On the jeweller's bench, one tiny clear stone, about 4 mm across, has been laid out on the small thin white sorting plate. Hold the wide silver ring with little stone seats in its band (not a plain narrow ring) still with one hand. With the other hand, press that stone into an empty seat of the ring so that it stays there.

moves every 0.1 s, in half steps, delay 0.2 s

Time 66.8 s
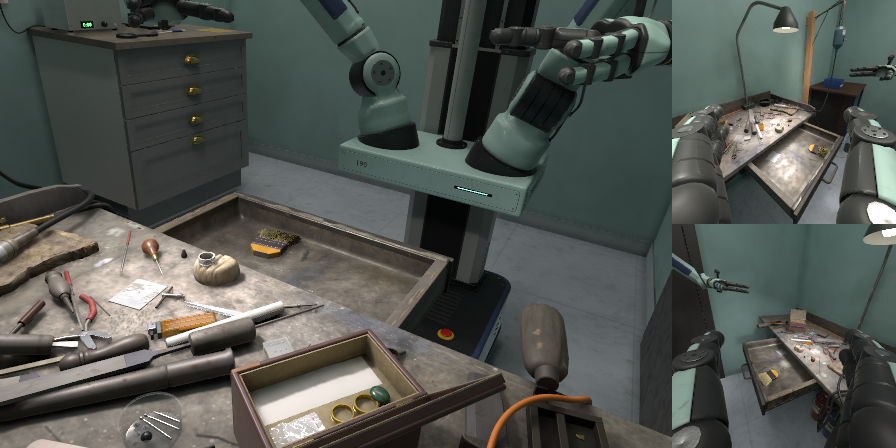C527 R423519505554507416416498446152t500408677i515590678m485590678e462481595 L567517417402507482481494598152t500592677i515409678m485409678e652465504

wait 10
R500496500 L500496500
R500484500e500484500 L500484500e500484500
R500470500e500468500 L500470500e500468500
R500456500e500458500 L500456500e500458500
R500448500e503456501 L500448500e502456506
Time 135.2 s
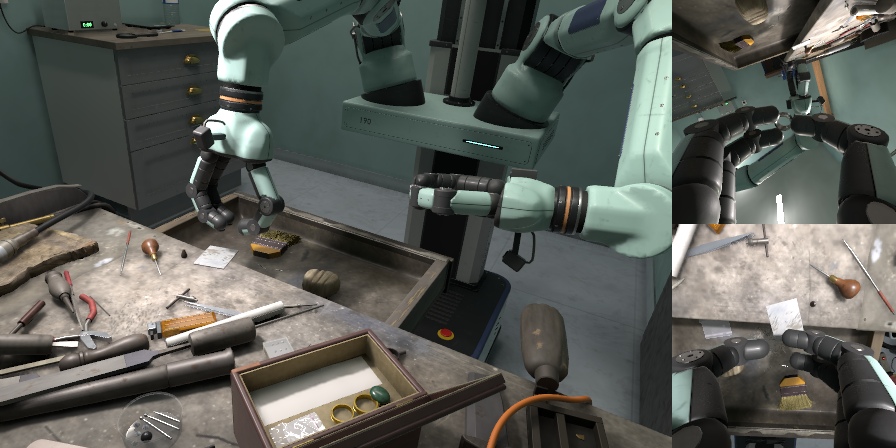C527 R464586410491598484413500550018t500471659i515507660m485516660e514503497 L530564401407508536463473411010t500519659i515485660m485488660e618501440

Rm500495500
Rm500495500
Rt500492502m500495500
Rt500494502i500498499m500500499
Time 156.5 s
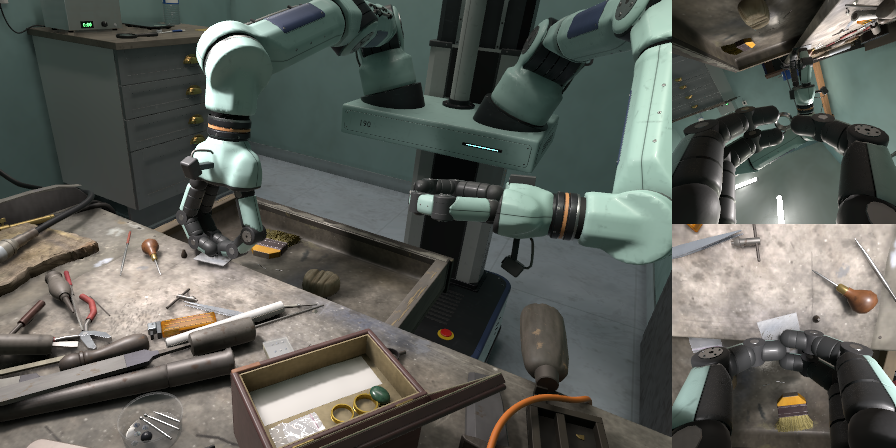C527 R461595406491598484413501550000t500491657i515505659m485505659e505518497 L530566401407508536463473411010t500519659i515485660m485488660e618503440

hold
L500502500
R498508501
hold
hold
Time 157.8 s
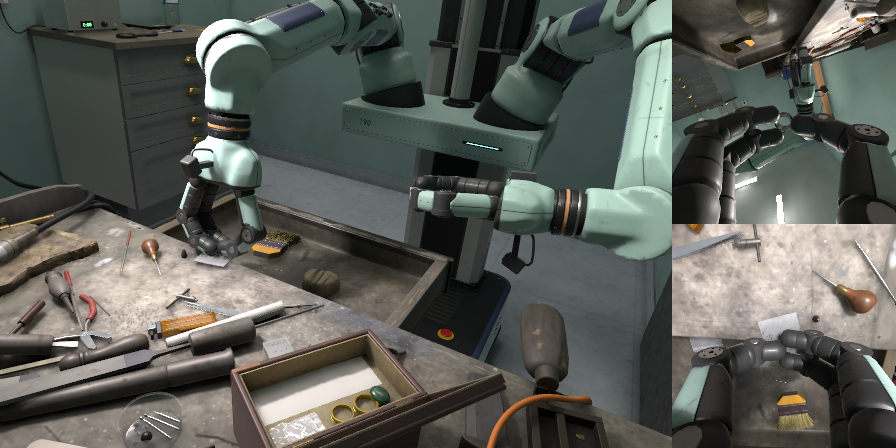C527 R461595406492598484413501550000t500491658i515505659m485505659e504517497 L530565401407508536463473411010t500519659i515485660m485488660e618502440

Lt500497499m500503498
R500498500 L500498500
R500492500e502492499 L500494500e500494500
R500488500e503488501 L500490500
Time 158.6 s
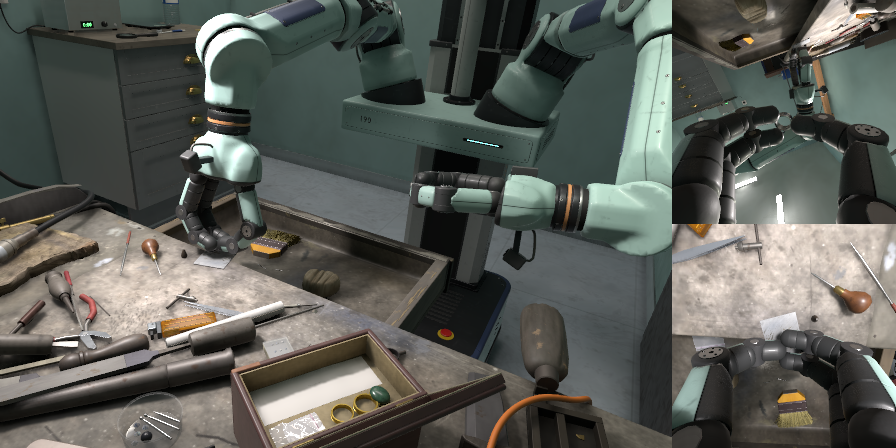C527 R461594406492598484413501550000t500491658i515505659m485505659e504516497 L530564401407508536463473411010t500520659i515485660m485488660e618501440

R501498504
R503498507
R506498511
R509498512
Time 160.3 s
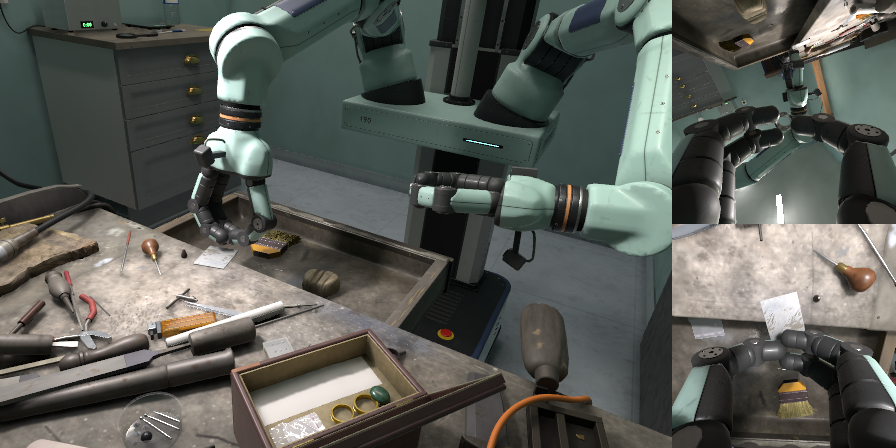C527 R464591411492598484413501550000t500491658i515505659m485505659e515501497 L529564401407508536463473411010t500520659i515485660m485488660e617501440

R500446513503516490500 L476506511
R502458512504522488500 L477504513498500501500
R500470511504524488500 L476502511499500503500
R504478509503524486500 L474502512
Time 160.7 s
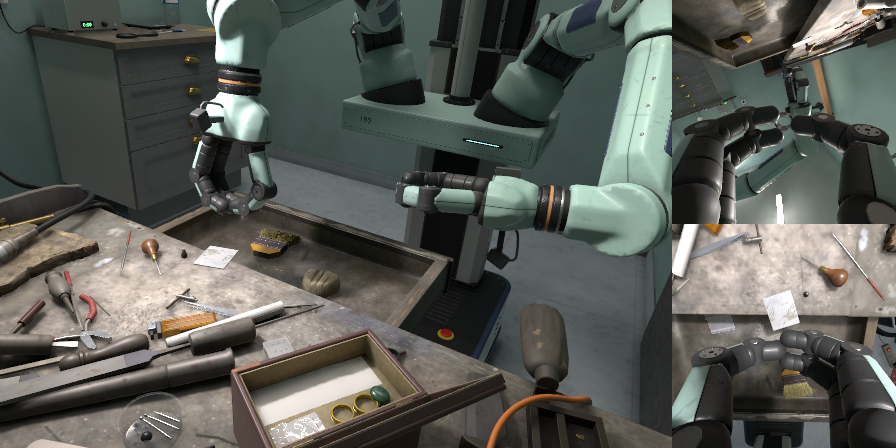C527 R464578414496599486420505560000t500491658i515505659m485505659e513496499 L524565404407508536463473411010t500520659i515485660m485488660e615501440

R504480509505524485500 L476504511
R502480510505524485500 L476504511
R501480508503524486500 L476504511501500502500
R504478509503524486500 L476504511
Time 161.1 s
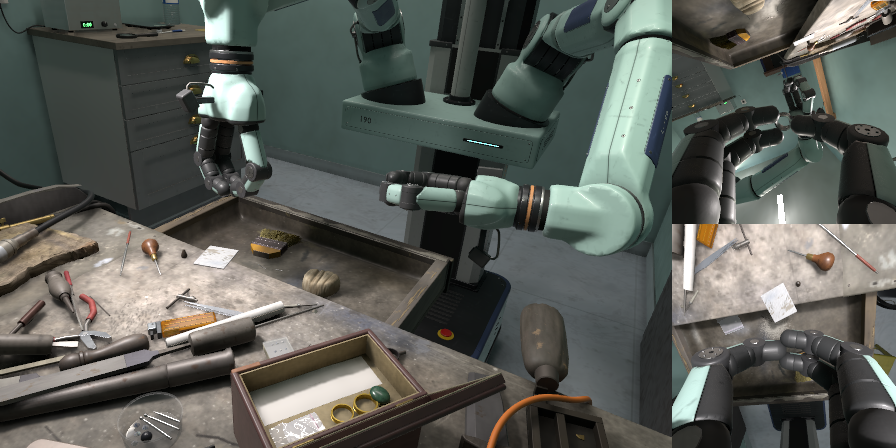C527 R465574416502599489431509572000t500491658i515505659m485505659e508497500 L519565406407507536463472411010t500520659i515485660m485488660e612501441

R502478510503524486500 L476504511499502503500
R502480510503524486500 L474504512
R502480510505524485500 L476504511
R504480509505524485500 L476502511
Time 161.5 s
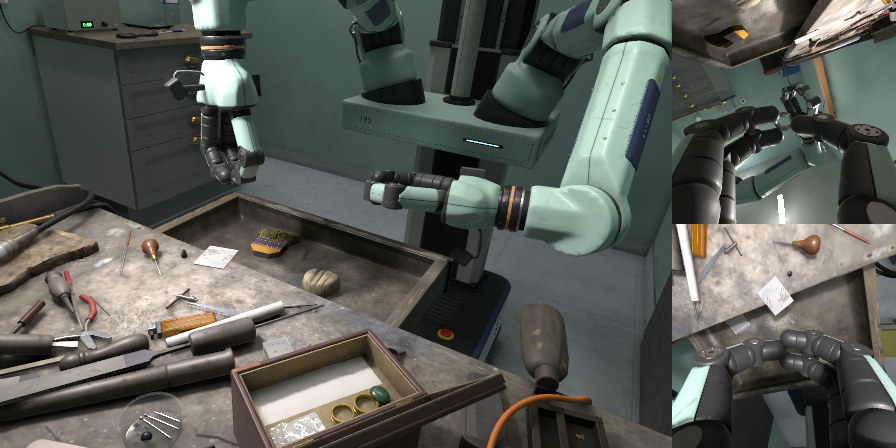C527 R466569418510599490446514583000t500491658i515505659m485505659e505496501 L514566408407505537463471412010t500520659i515485660m485488660e609503441

R504480509503522486500 L476504511501500502500
R504480509503522486500 L477504513
R502480510503524486500 L476504511
R502480510503524486500 L474504512498500501500
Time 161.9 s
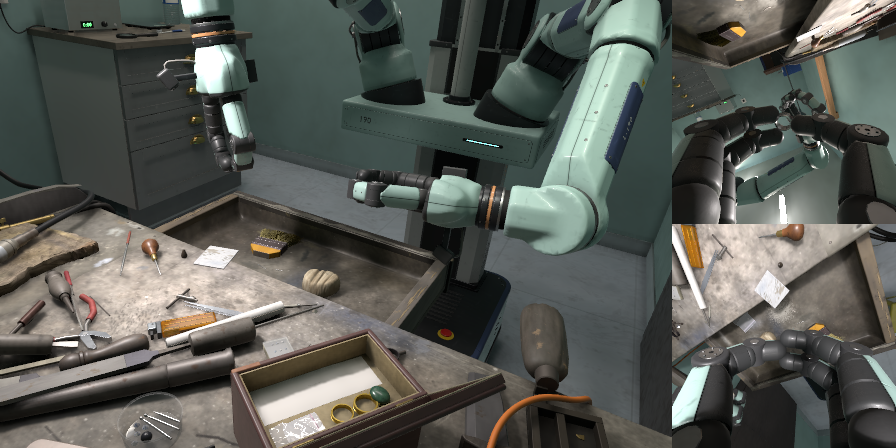C527 R467565420519598490463516592000t500491658i515505659m485505659e501496502 L509567411407504537463471412010t500520659i515485660m485488660e606504441

R507480508503524486500 L477504513
R511482507506524487500 L478504510499500503500
R517482506506524487500 L476502511
R523482504503524486500 L476504511501500502500
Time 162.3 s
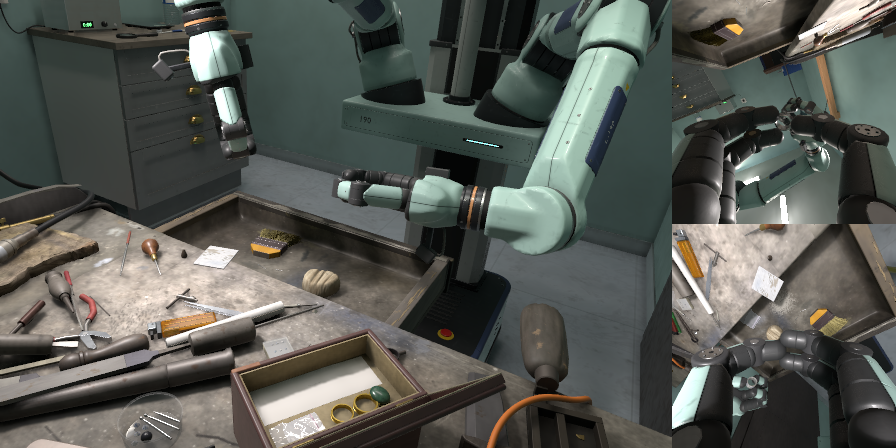C527 R468561422527596489482516597000t500491658i515505659m485505659e499494503 L504568413407504538463470412010t500520659i515485660m485488660e604505441

R532484501503524486500e526482501 L477504513
R538486499503524486500 L476504511
R542488497503524486500 L476504509501500502500
R540486500503524486500 L476504511
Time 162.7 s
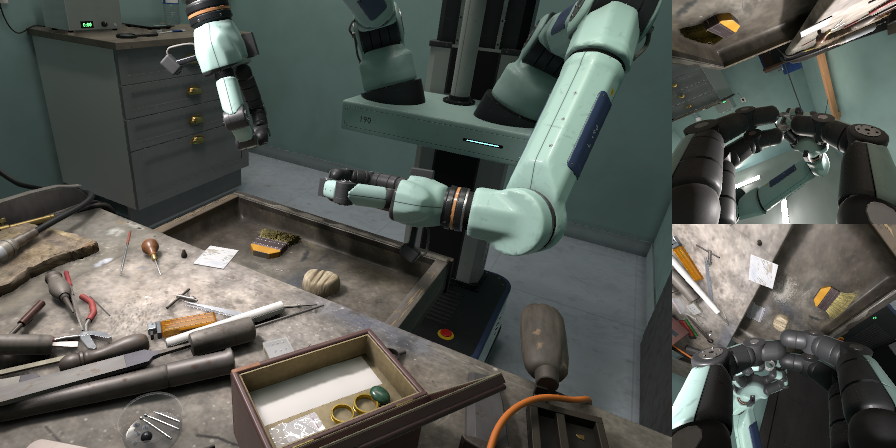C527 R475557422535593486504514599000t500491658i515505659m485505659e504490503 L498569416407502538463470412010t500520659i515485660m485488660e601506442

R544484498504524488500 L477504513498500501500m500502499
R542484497504522488500 L476504511498500501500
R533490498503518490500 L482502509
R522494500504512492500 L488502507
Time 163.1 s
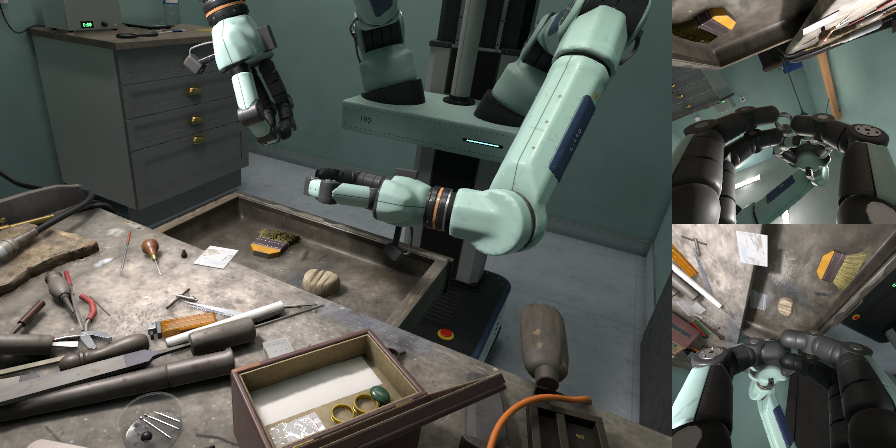C527 R483554422540590482520511597000t500491658i515505659m485505659e511484504 L494570418408502538463469412010t500520659i515485660m485488660e598508442

R511496500502506495500 L493500505500500500500
L498500501
R500500500
hold
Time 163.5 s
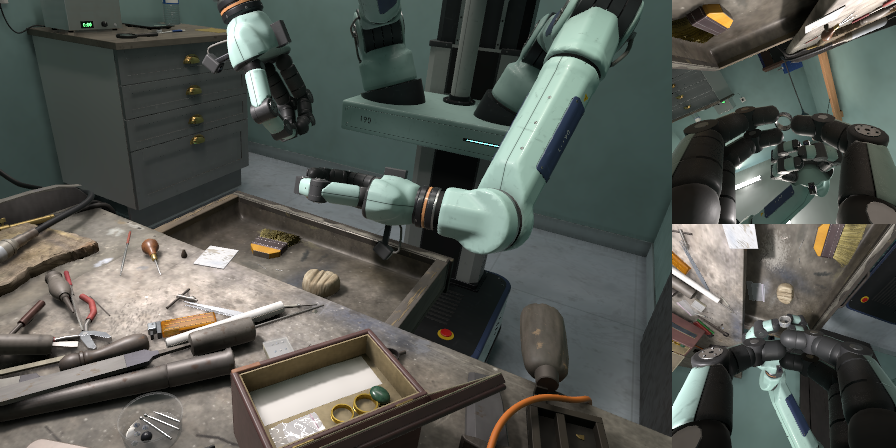C527 R487553421543588480529508596000t500491658i515505659m485505659e512483504 L491570419408501538463469412010t500520659i515485660m485488660e596508443

hold
R506502498
R515506494
R523512493
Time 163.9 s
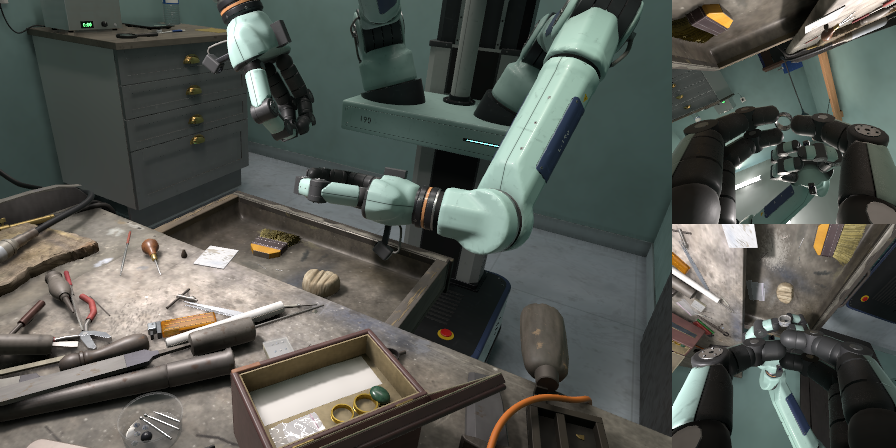C527 R488553421543588480528508596000t500491658i515505659m485505659e513483504 L491570419408502538463469412010t500520659i515485660m485488660e597508443

R525514493
R525514493
R525514493
R519512495
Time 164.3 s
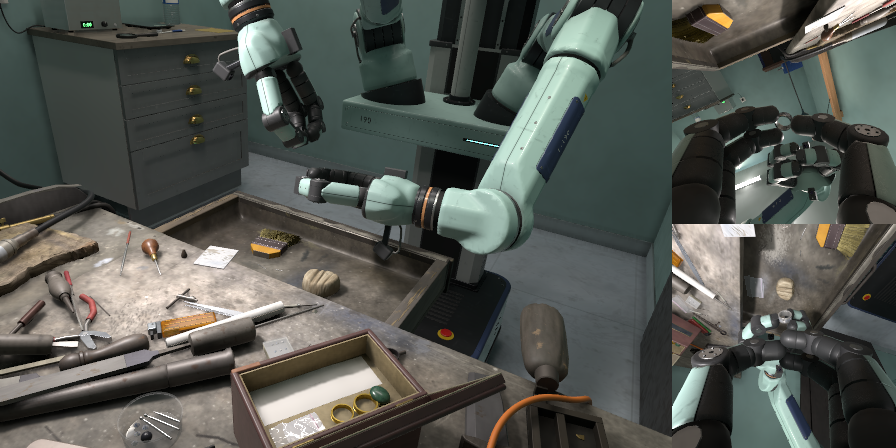C527 R493556419543588480528508596000t500491658i515505659m485505659e516483503 L491570419408501538463469412010t500520659i515485660m485488660e597508443

R513510495
hold
hold
hold
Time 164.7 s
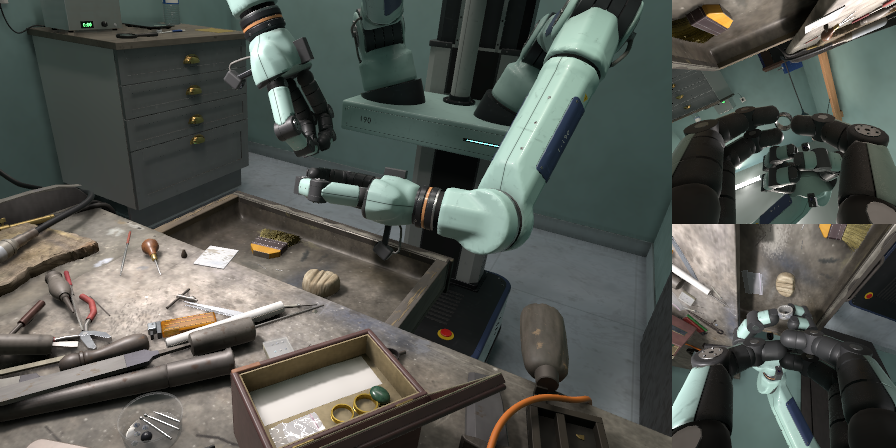C527 R495558419543588480528508596000t500491658i515505659m485505659e518484503 L491570419408501538463469412010t500520659i515485660m485488660e597508443

R502500506500494500500 L502500506500504500500
R504502511501488497500 L506502511500508500500
R507502514503482497500 L507504512501512502500
R506504517503478497500 L507504514501514502500
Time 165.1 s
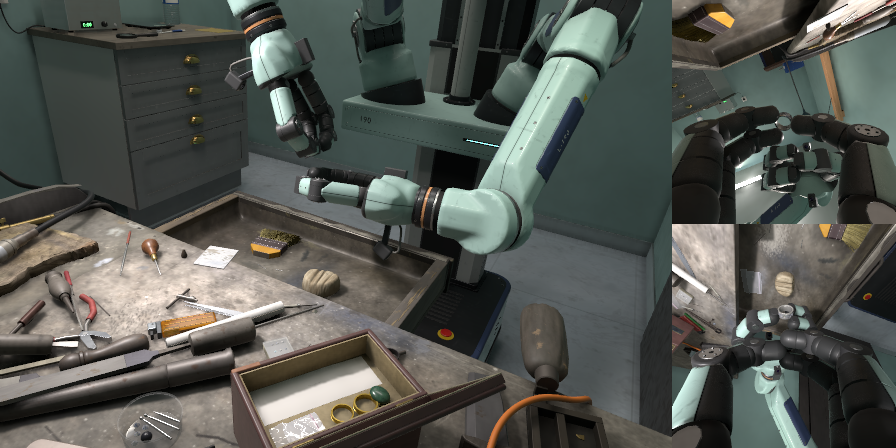C527 R496558420545588483523507597000t500491658i515505659m485505659e518484503 L492570420409501542460469414010t500520659i515485660m485488660e596509443

R507504519503478497500 L509504518500514500500
R509504518505478496500 L511504517500514500500
R509504518505478496500 L511504517500514500500
R509506518505476496500 L510506515500514500500
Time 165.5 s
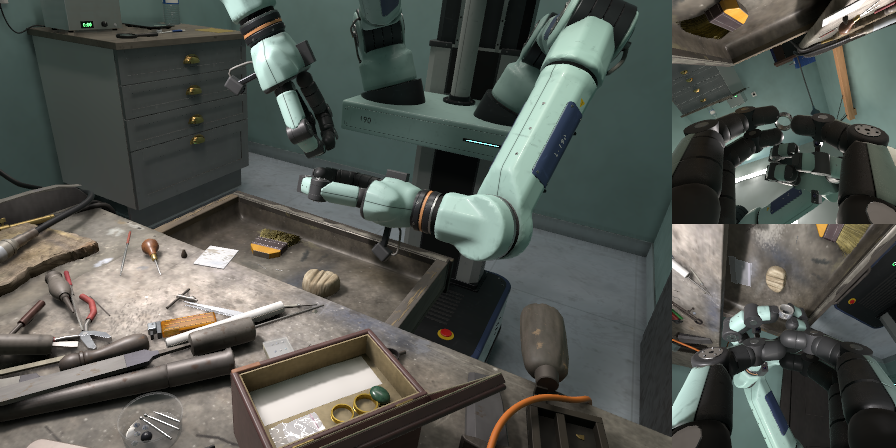C527 R498559424548587492509504599000t500491658i515505659m485505659e514486503 L494571424413501549453469417010t500520659i515485660m485488660e595512442

R509504518505476496500 L509504518500514500500
R507504519505478496500 L509504518500514500500
R507504514503482497500 L507504514500512500500
R505502509501488497500 L505502509500508500500
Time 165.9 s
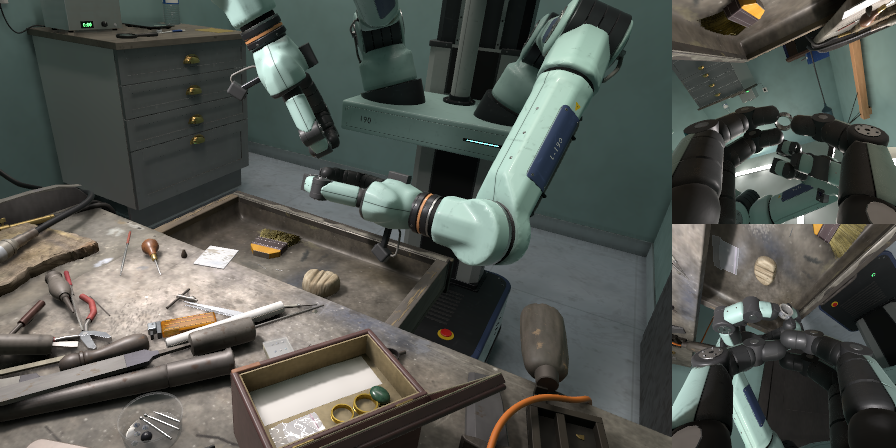C527 R500560428551586504491501600000t500491658i515505659m485505659e510490502 L497572428419501559444469423010t500520659i515485660m485488660e594515442

R504500505 L502500506
R501500502502498499500 L501500502500502500500
hold
hold
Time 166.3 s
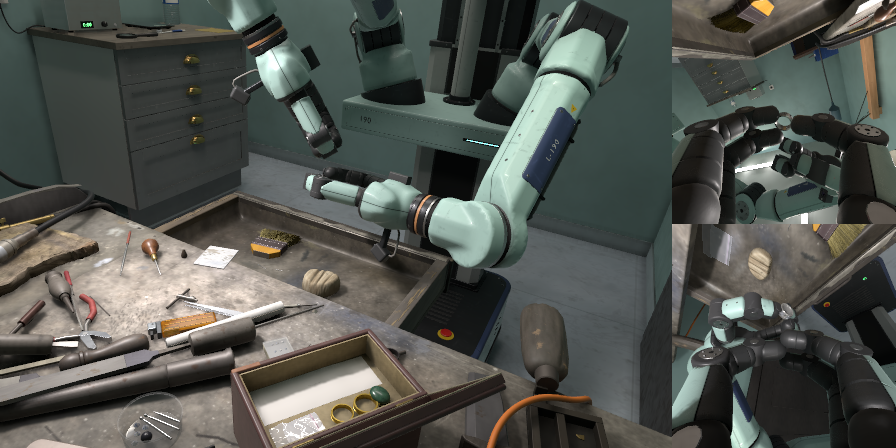C527 R500560429551586506487501599000t500491658i515505659m485505659e508491501 L497573429421501561442469425010t500520659i515485660m485488660e594516442

hold
R498504501
R496512501
R494518500
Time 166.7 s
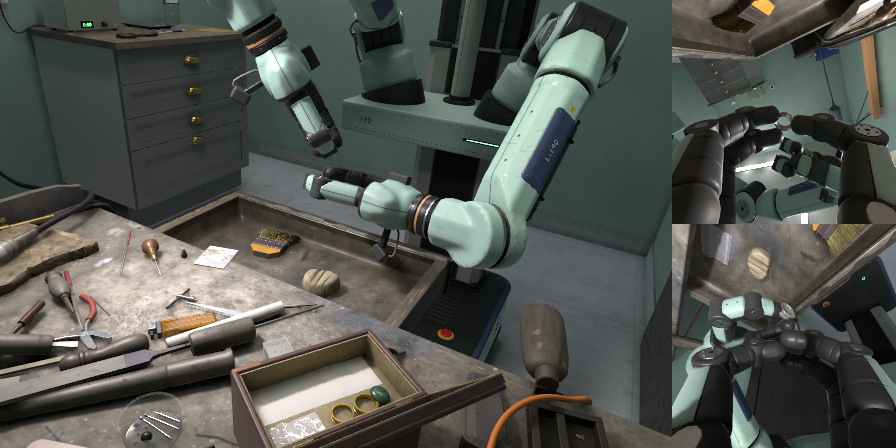C527 R500560429551585507486500599000t500491658i515505659m485505659e508492501 L497573429421501561442469425010t500520659i515485660m485488660e594517442

R494520500
R494520500
R496520500
R497516499
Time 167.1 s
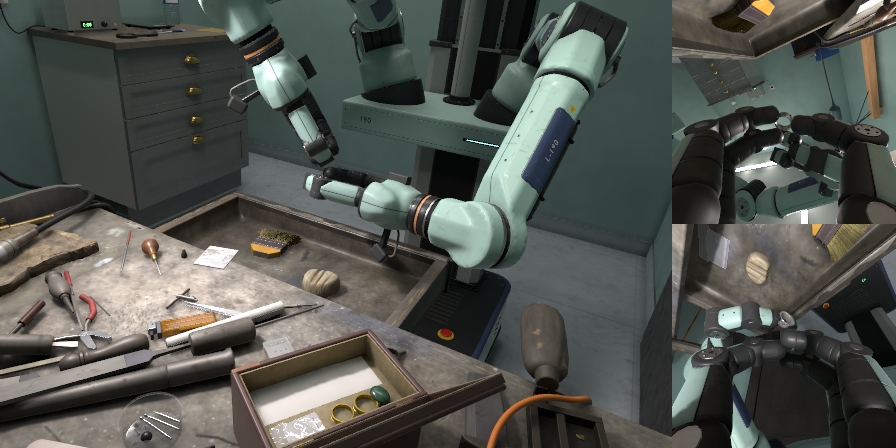C527 R499565429552585507486500599000t500491658i515505659m485505659e507494501 L497573429421501561442469425010t500520659i515485660m485488660e594517442

R500510500
R500504500
hold
hold
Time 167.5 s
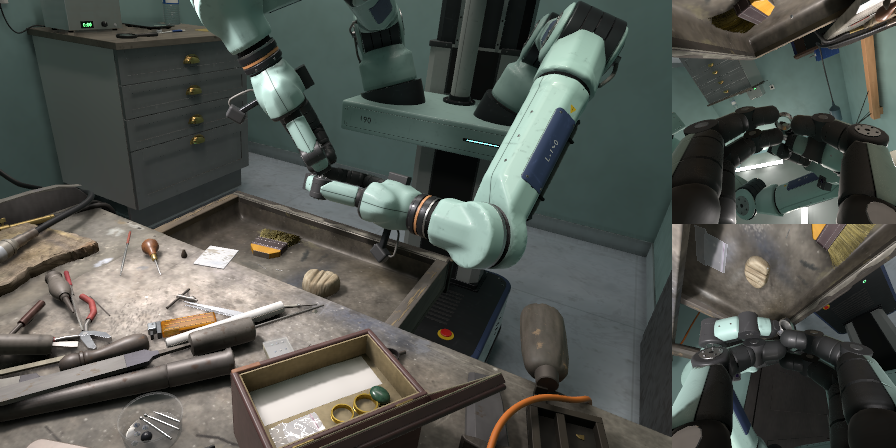C527 R499567429552585507486500599000t500491658i515505659m485505659e507495500 L497573429421501561442469425010t500520659i515485660m485488660e594517442

hold
hold
Rt500499500
Rt500499500
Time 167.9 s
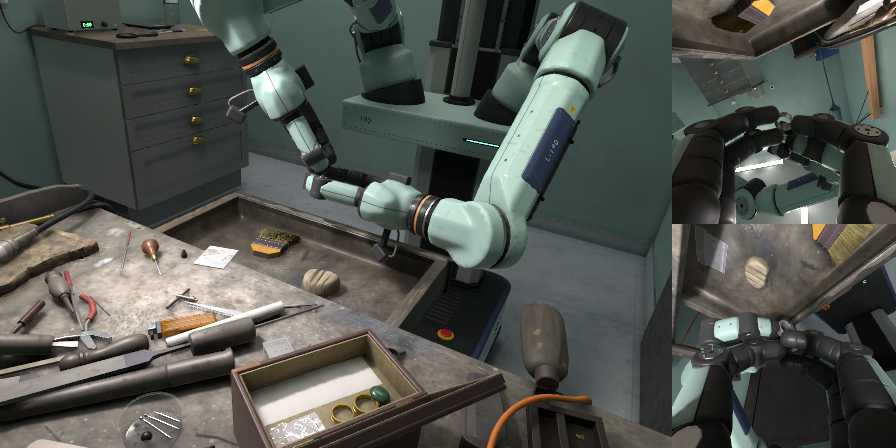C527 R499567429551585507486500599000t500491658i515505659m485505659e507495500 L497573429421501561442469425010t500520659i515485660m485488660e594517442

Rt500500499
Rt500501500
R498498501t500502500
R486490503498496501500t500502500 L514498493
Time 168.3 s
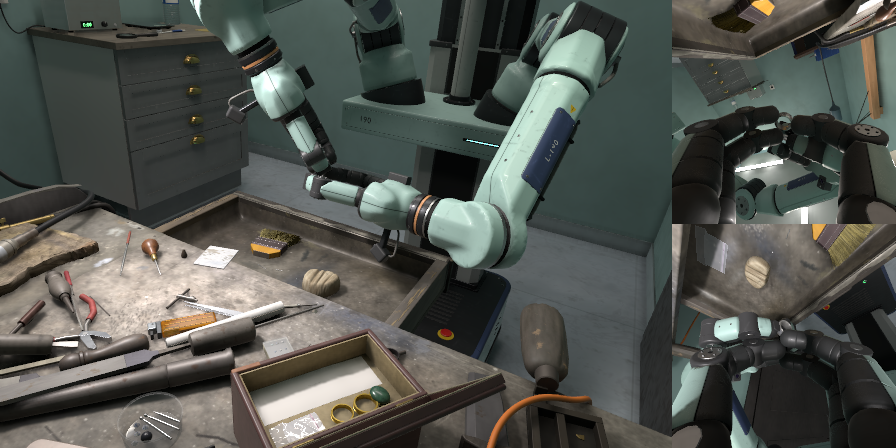C527 R499567429551585507486500599000t500490657i515505659m485505659e507495500 L497573429421501561442469425010t500520659i515485660m485488660e594517442

R472482506496492501500t500501500 L532498484
R472490504495482504500t500499500 L548498475
R480506499492472507500 L556498473
R487518494489466506500 L561498469
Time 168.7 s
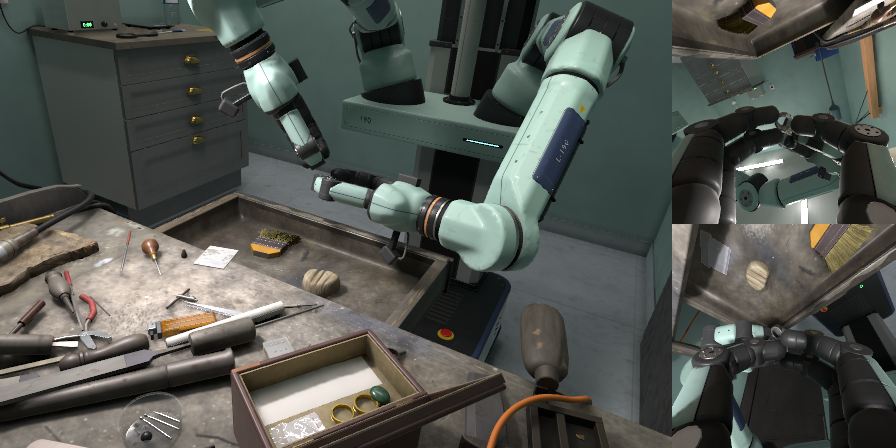C527 R494565430550586508480502598000t500491658i515505659m485505659e503496501 L503572426421501561442469425010t500520659i515485660m485488660e597516441

R487520494489466506500t500501500 L563496470
R487520494490466508500t500502499 L562496471
R487518494490466508500 L562498471t500496498
R489518493489466506500t500501500 L561498469
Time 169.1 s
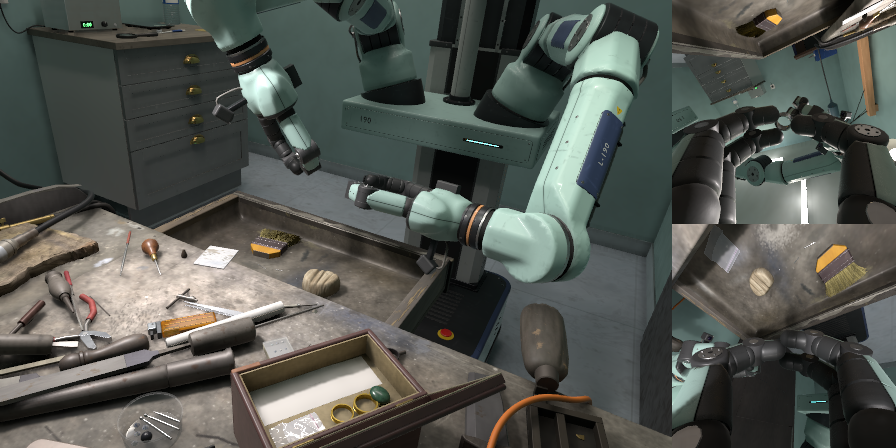C527 R491569429542590513456508589000t500491658i515505659m485505659e500504500 L516572419420501561442469425010t500520659i515485660m485488660e605517439

R487520494489466506500t500499500 L559498469
R489518493489466506500t500499500 L547498476
R490518495490466508500t500500499 L535500485
R488520496488466509500t500501500 L519500493
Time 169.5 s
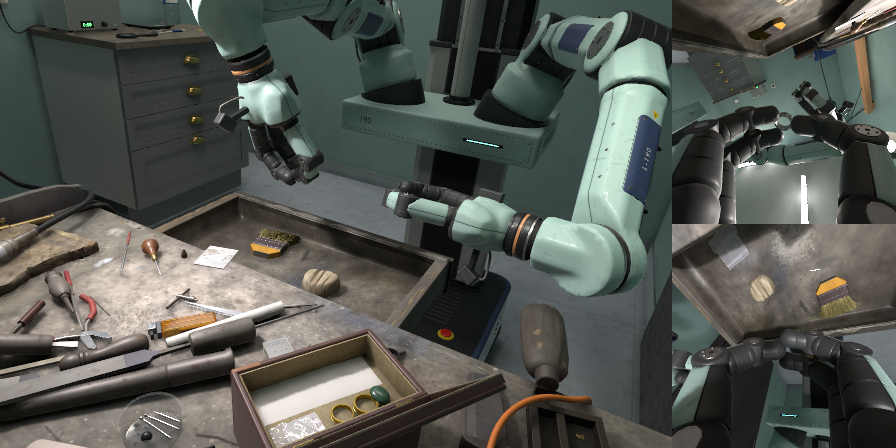C527 R488573427533593516432512572000t500490658i515505659m485505659e497513499 L529571412421501561442469425010t500519659i515485660m485488660e612519438

R490520495488466507500t500502500
R494522496489466506500
R494528496490466508500t500501500
R499532496488466509500t500500499
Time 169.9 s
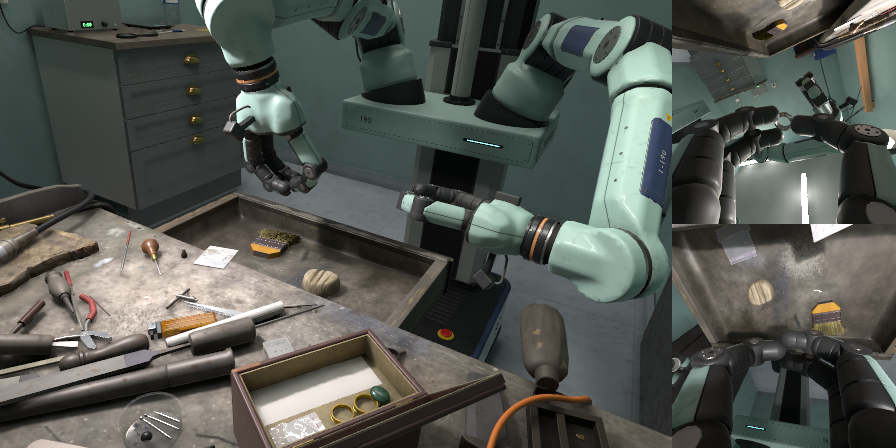C527 R486577427525595516417513554000t500491658i515505659m485505659e501510498 L531571412421501561442469425010t500519659i515485660m485488660e613520438

R504532499488466509500t500499500e550462496
R502534499488466509500t500500499
R499536498488466509500t500501500
R502534499488466509500t500501500
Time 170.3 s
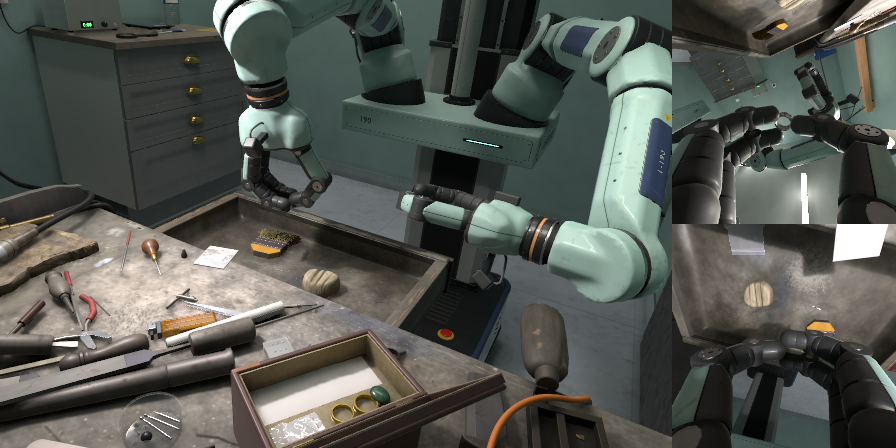C527 R486586426515598513404511527000t500490658i515505659m485505659e510504497 L531571412421501561442469425010t500519659i515485660m485488660e613520438

R504534500490466508500
R502534499490466508500
R500536500488466509500
R502534499488466507500
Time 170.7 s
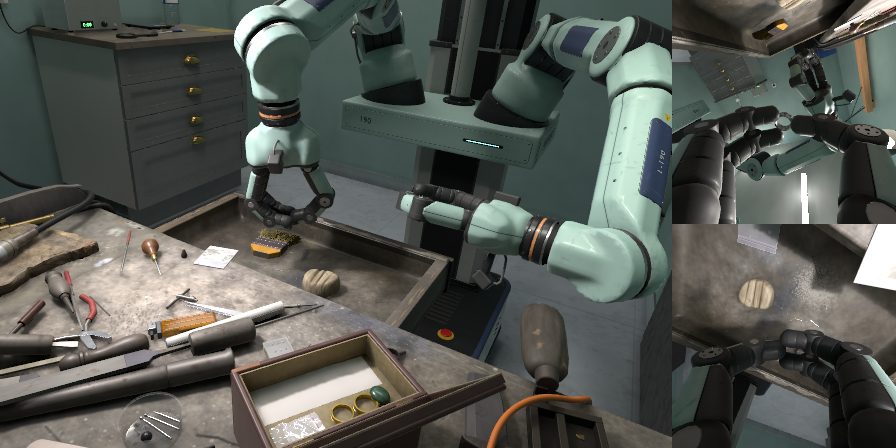C527 R486594426507599509400507502000t500491658i515505659m485505659e515500498 L531571412421501561442469425010t500519659i515485660m485488660e613520438

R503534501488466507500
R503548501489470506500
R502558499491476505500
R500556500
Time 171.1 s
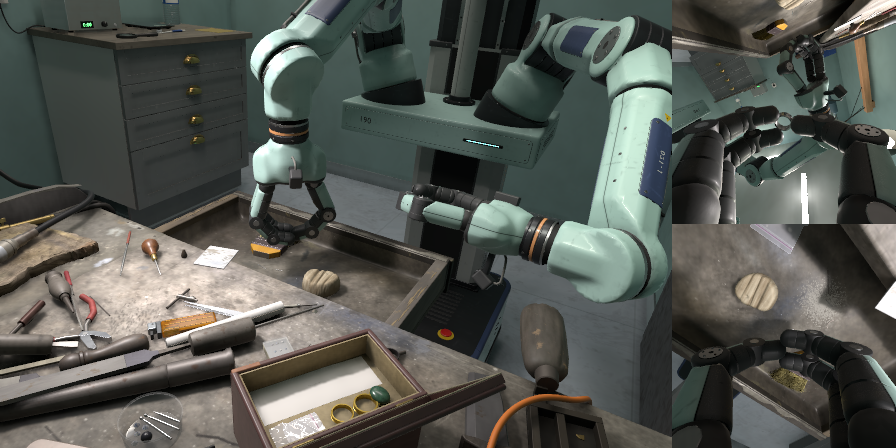C527 R487603426502600502402502478000t500491658i515505659m485505659e519496498 L531571412421501561442469425010t500519659i515485660m485488660e613520438

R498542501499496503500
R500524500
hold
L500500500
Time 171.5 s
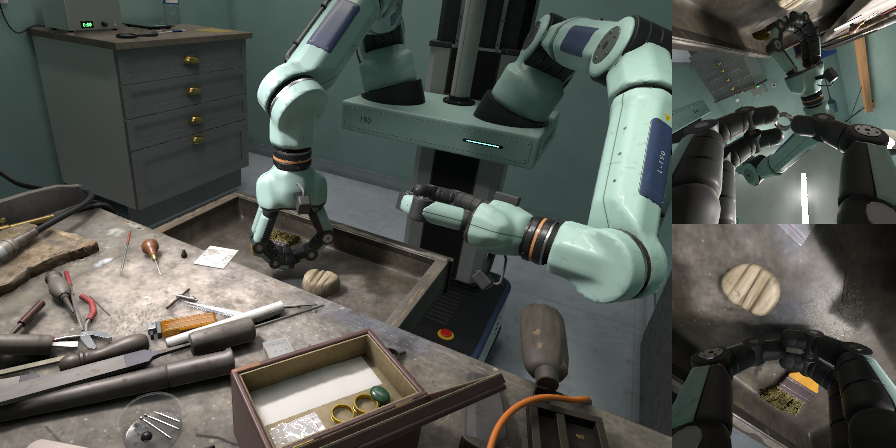C527 R486611426500600501403500474000t500491658i515505659m485505659e519500497 L531571412421501561442469425010t500519659i515485660m485488660e613520438

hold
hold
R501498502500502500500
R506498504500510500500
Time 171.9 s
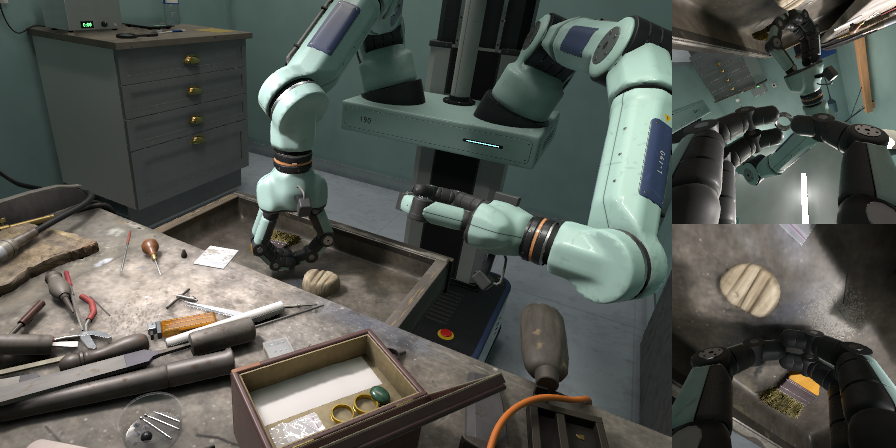C527 R486611426500600501403500474000t500491658i515505659m485505659e519500497 L531571412421501561442469425010t500519659i515485660m485488660e613520438

R512498508500520500500
R518496515500528500500
R522496518500534500500
R524496519500536500500e539484502 Lm500501500
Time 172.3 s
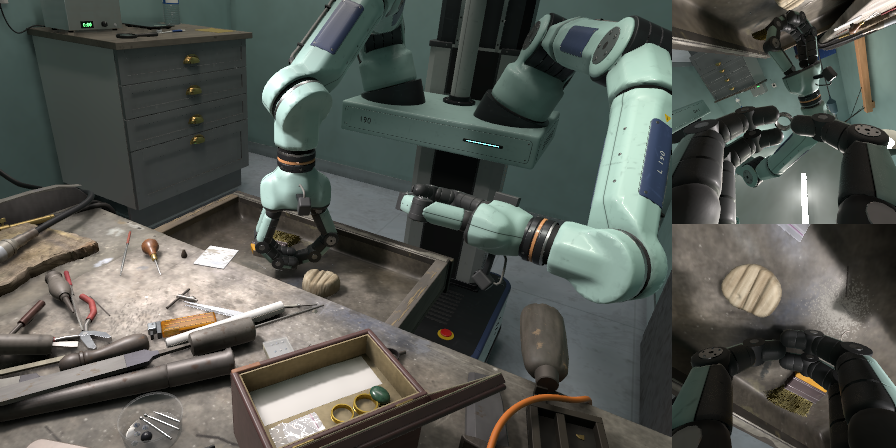C527 R489610428500600500400500490000t500491658i515505659m485505659e522498497 L531571412421501561442469425010t500519659i515485660m485488660e613520438

R526498518500536500500
R527500520500536500500
R527502520500538500500
R527504522500538500500
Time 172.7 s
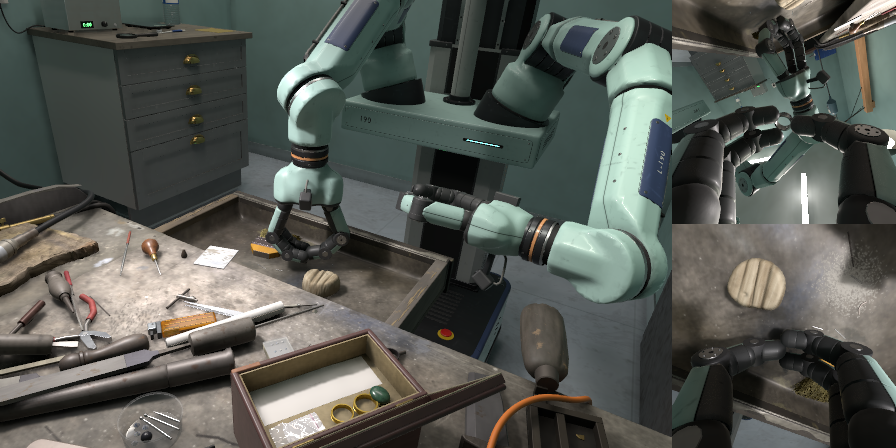C527 R494610431501600500401501514000t500491658i515505659m485505659e530494498 L531571412421501561442469425010t500519659i515485660m485488660e613520438

R530506523500534500500
R524506519500528500500
R518504513502520499500
R509502507502510499500
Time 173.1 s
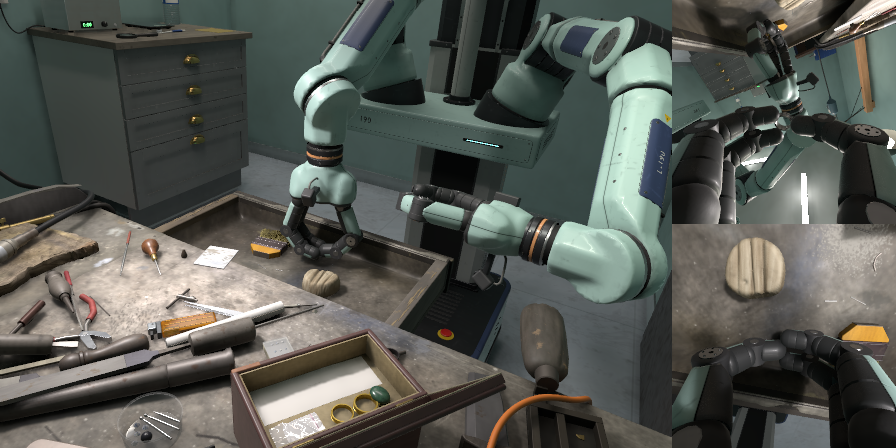C527 R500611436501600499408501540000t500491658i515505659m485505659e537492500 L531571412421501561442469425010t500519659i515485660m485488660e613520438

hold
hold
hold
R497490493500508496500
R495480487502516489500
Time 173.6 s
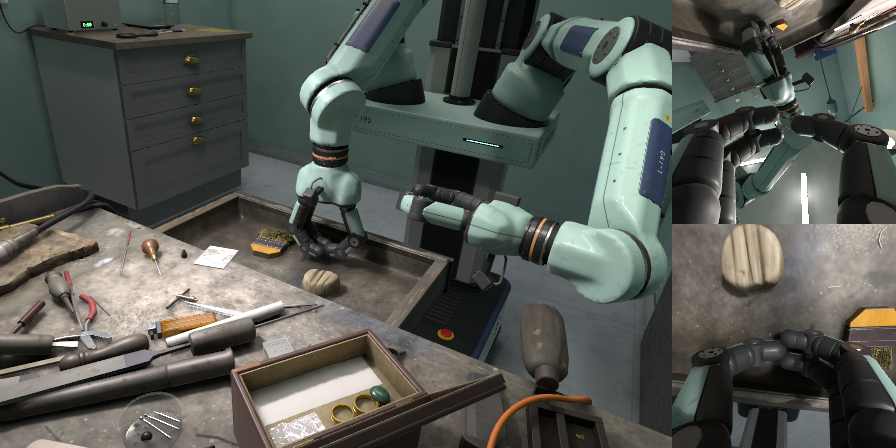C527 R501611437501600500410501543000t500491658i515505659m485505659e538492500 L531571412421501561442469425010t500519659i515485660m485488660e613520438

R492470484504522483500
R491466482505528479500
R495468481505530479500
R497476482505530479500
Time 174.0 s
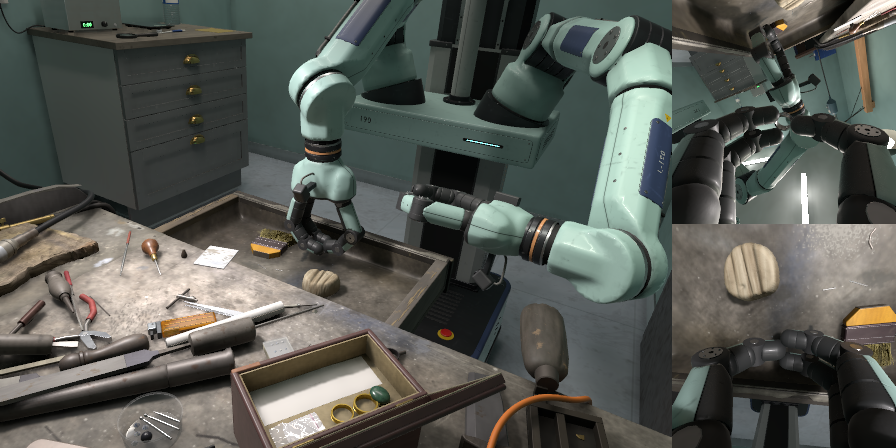C527 R500606434510600502416507554000t500491658i515505659m485505659e531493499 L531571412421501561442469425010t500519659i515485660m485488660e613520438

R504488483504530477500
R510496486504530477500
R511498485504530477500
R511496485504530477500
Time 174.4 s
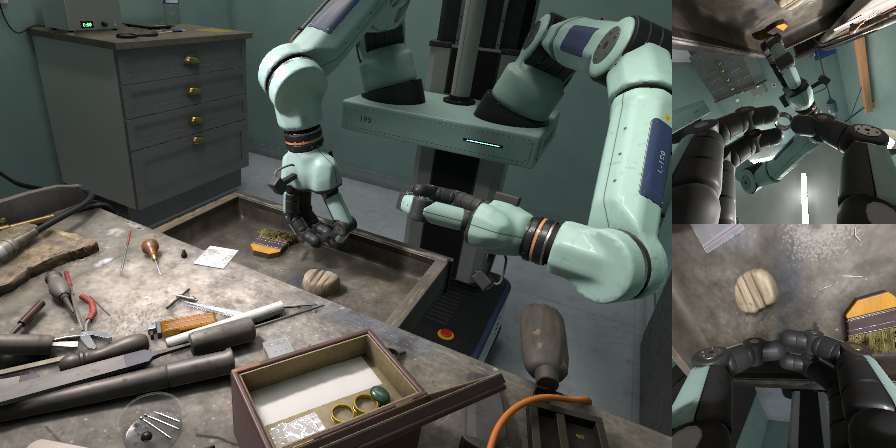C527 R501602430527596501435518573000t500491658i515505659m485505659e522496498 L531571412421501561442469425010t500519659i515485660m485488660e613520438

R512498487502530478500
R510498488503530480500
R512496487505530479500
R511498485504530477500
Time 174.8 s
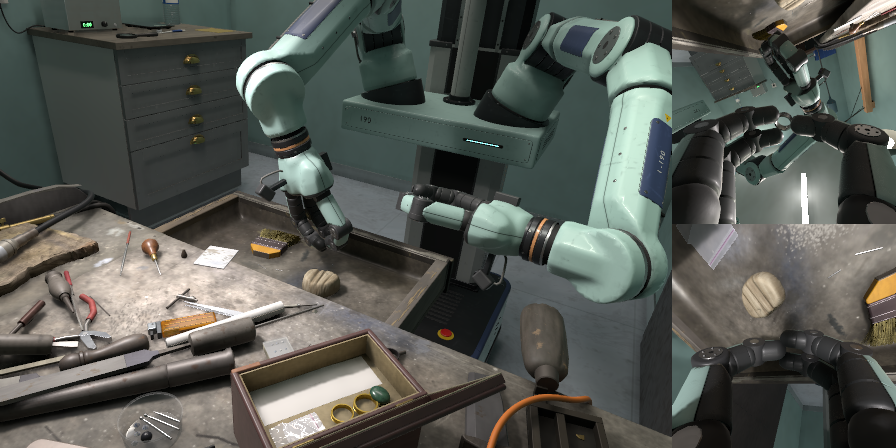C527 R504601427542591496456524586000t500491658i515505659m485505659e516499498 L531571412421501561442469425010t500519659i515485660m485488660e613520438

R511498485502528478500
R510498488503530480500
R512496487505530479500
R512498487504530477500e489510500
